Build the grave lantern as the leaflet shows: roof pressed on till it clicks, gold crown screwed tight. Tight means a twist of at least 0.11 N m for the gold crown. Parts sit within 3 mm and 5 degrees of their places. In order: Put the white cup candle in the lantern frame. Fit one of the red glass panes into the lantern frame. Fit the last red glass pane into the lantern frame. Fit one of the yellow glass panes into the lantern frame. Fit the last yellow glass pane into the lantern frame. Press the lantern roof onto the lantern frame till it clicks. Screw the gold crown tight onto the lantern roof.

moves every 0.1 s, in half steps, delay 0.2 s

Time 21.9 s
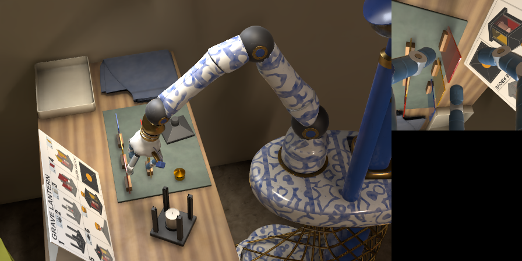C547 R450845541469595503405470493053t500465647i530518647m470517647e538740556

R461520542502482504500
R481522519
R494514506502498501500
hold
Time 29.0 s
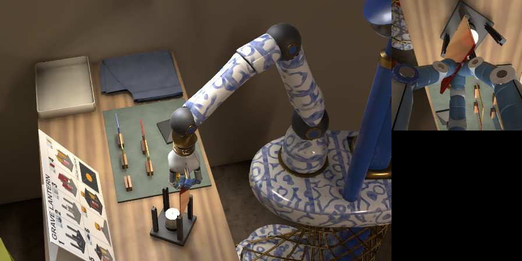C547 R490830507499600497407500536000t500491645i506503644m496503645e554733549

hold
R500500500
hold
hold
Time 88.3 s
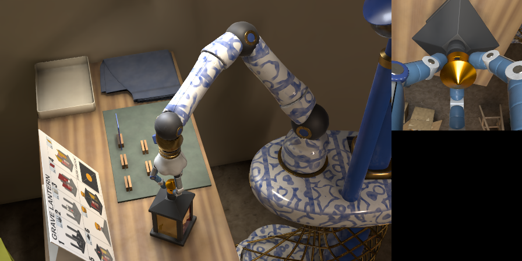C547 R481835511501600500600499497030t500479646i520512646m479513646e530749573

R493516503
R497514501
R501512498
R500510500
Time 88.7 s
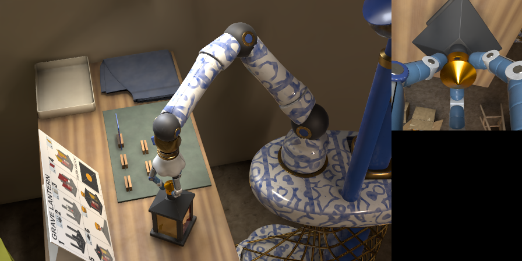C547 R480838512501600499600498496030t500479646i520512646m479513646e529750573

R500506500
hold
Ri489494496m508494496
Rt500507497i488494495m509493495
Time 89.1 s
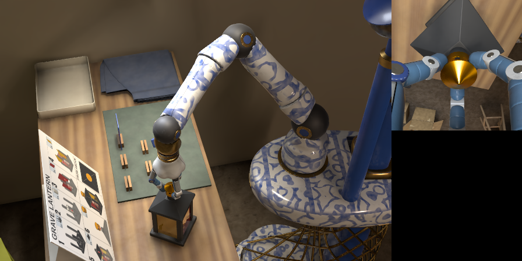C547 R480840512501600499600499496030t500480646i521512647m479513646e528751573

Rt500508497i487493495m511493495
R500502500500506500500m510493496
R500504500500514500500
R500506500500524500500e498500499
R500506500500536500500
R502506501500564500500
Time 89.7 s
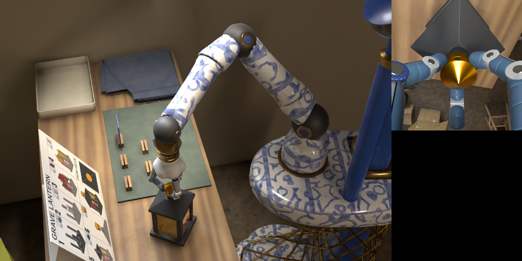C547 R480840512501600499600499491030t500480646i521512647m479513646e528750572

R503506499500592500500
R503506499500606500500
R503506499500608500500
R503506499500608500500
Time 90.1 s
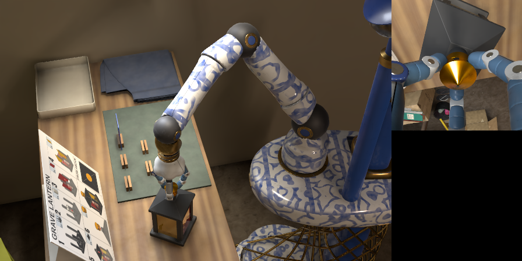C547 R480840512501600499586499448030t500479646i520511646m479512646e530748569

R503506499500608500500
R503506499500608500500
R503506499500608500500
R503506499500608500500
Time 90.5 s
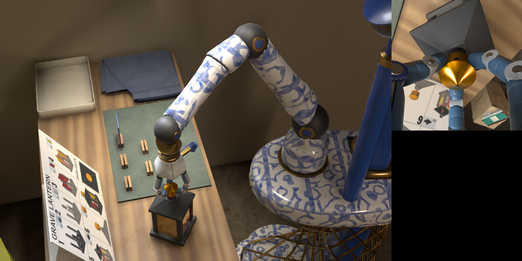C547 R480840512502600499513499401029t500479647i520511646m479512646e535743563

R501506498500608500500e511494478
R501506498500608500500
R501506498500608500500
R501504498502608501500
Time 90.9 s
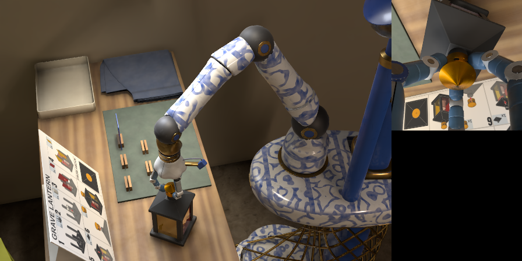C547 R481841511502600499438500421029t500479646i520511646m478512646e538741557

R499506497502608501500
R499506497499608502500
R499504497499608502500
R498506499500608500500
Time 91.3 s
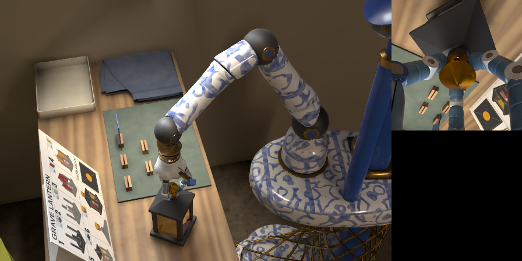C547 R481841511502600500401502489029t500479646i520511646m478512646e540739552

R498506499500608500500
R498504499500608500500
R498506499502608501500e501500487
R497506501502608501500i489495495m512495495
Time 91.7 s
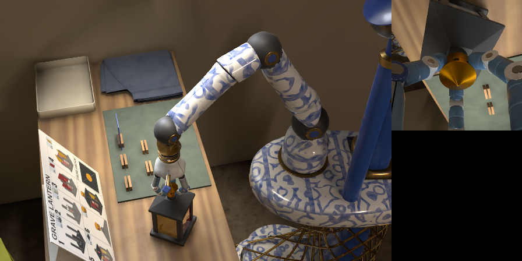C547 R480841511502600499423502564030t500479646i520511646m478512646e542739547

R499506502500608500500
R499506502500608500500
R499504502502600501500
R499504502502564501500
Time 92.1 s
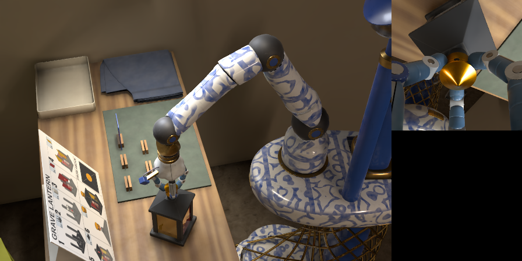C547 R480841511502600499492501600030t500479646i520511646m479512646e543738544

hold
hold
hold
R499504502500504500500t500504498i494498498m506497498
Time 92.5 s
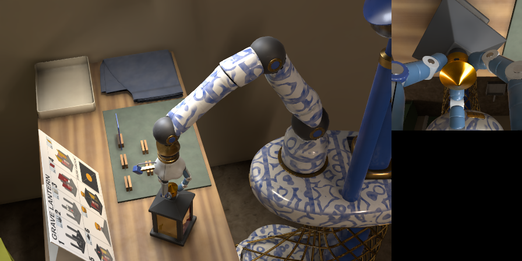C547 R480841511502600500529500596030t500479646i520511646m479513646e544738542

R501502503t500499500i499500500m501500500
R501500503500490500500i501500500m499500500
R500498500500468500500t500499500i501501500m499501500
R500498500500436500500t500498500i502501500m498501500
R502498501500408500500t500498500i503502500m498502500
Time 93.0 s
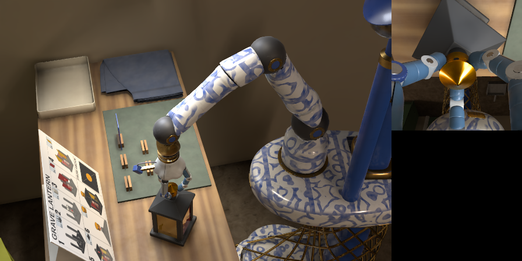C547 R480841511502600500528500596032t500477647i521512646m478513646e544738542

R502498501501394498500t500493500i504503500m495503500
R503498499499392497500i503502500m496502500
R500500500498392499500m498501500
R502500501498390499500m501500500e491502523
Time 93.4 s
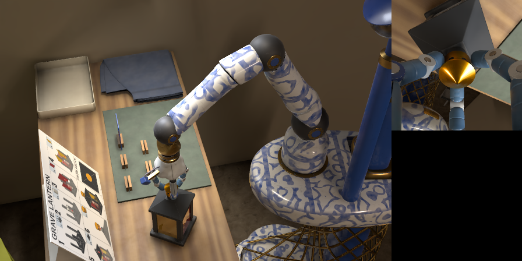C547 R480841511501600500477501597037t500475647i523513646m476514646e543738544

R502500501500390500500
R501500503500392500500
R500500500501394498500
R500500500501394498500
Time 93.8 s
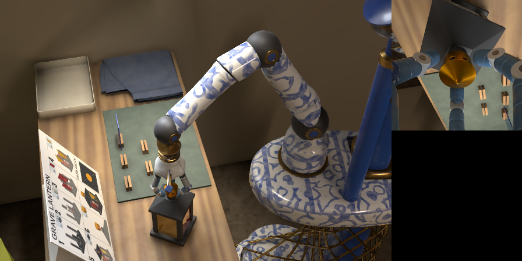C547 R480841511501600499409502541044t500470647i525515646m474516646e542739549

R499500502499392497500e487506525
R499500502499392497500
R499500502500392500500
R501500498500392500500
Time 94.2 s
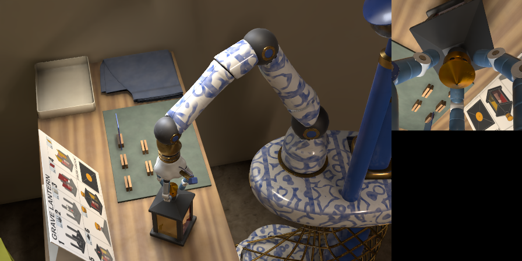C547 R481840511502600500407502462044t500470647i525515646m474515646e540739553

R500500500499392497500e485510528
R499500502499392497500
R499500502500392500500
R501500498500392500500
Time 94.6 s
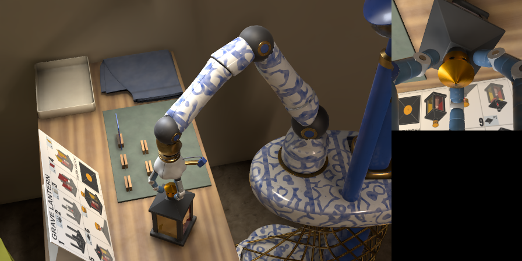C547 R481840511502600500464500407044t500470647i525515646m474515646e537741558

R501500498501392498500e480518530
R498500499501392498500
R498500499498392499500
R501500498498392499500
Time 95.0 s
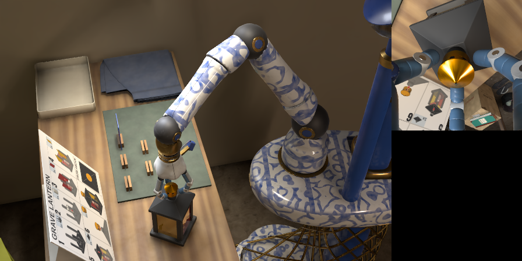C547 R480840511502600500543499410044t500470647i525515646m474515646e534744564

R500500500500392500500
R500500500500400500500e480526530
R500500500500436500500
R500500500
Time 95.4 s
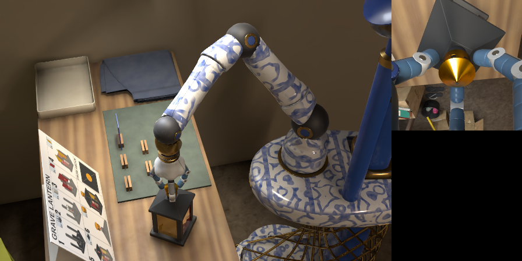C547 R480840511502600499595498468044t500470647i525515646m474515646e530748570

hold
hold
hold
hold
